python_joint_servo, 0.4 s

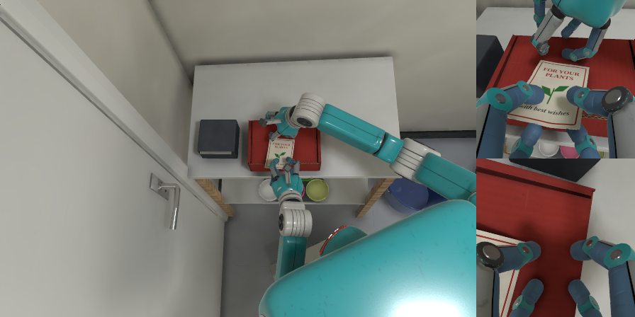R joints 42 4 -29 78 27 -81 101, 542 -13 105, 34 32 -89, 54 -84 -9, 39, tips 0 -27 123, 26 0 123, 0 26 123, -25 0 123. L joints -5 -6 -40 117 -27 -60 150, 415 27 133, 83 -23 -51, 12 -82 56, 36, tips 0 22 123, 23 0 123, 0 -27 122, -23 0 123. Torso joints 530. Base. Camera 92 137 1228, 34 0 -94, -40 -90 -14
right.servo_j([0.730, 0.069, -0.514, 1.355, 0.463, -1.409, 1.761])
right.gripper.move(0.039)
right.move_thumb(0.000, -0.027, 0.123)
right.move_index(0.026, 0.000, 0.123)
right.move_middle(0.000, 0.026, 0.123)
right.move_ring(-0.025, 0.000, 0.123)
left.servo_j([-0.087, -0.109, -0.693, 2.038, -0.478, -1.041, 2.616])
left.gripper.move(0.036)
left.move_thumb(0.000, 0.022, 0.123)
left.move_index(0.023, 0.000, 0.123)
left.move_middle(0.000, -0.027, 0.122)
left.move_ring(-0.023, 0.000, 0.123)
torso.move(0.530)
base.move(0.000, 0.000, 0.000)

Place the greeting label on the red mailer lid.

right.servo_j([0.726, 0.069, -0.515, 1.351, 0.463, -1.403, 1.759])
right.move_thumb(0.000, -0.026, 0.123)
right.move_ring(-0.036, 0.000, 0.126)
left.servo_j([-0.102, -0.116, -0.692, 2.045, -0.482, -1.036, 2.602])
left.gripper.move(0.031)
left.move_index(0.022, 0.000, 0.123)
left.move_middle(0.000, -0.022, 0.123)
